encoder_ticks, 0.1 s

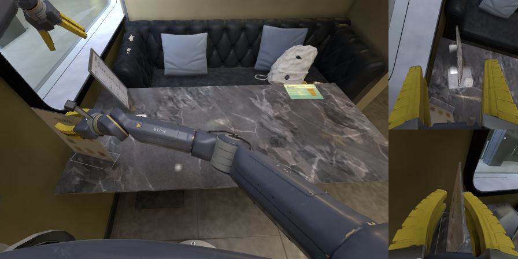R joints 55 -20 -81 74 -147 28 3, 439 510 268, 12 96 -25, 99 -11 4, 27. L joints 84 52 -59 52 -140 96 -2, 776 631 399, 47 4 -88, 46 -86 21, 110. Camera 96 10 729, 63 8 -77, 13 -99 0
2669,1825,1125,2894,371,2365,2081,27,3004,2636,1382,2642,456,3139,2028,110

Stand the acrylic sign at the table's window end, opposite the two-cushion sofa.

2669,1825,1125,2894,371,2365,2081,62,3004,2636,1382,2642,456,3139,2028,110
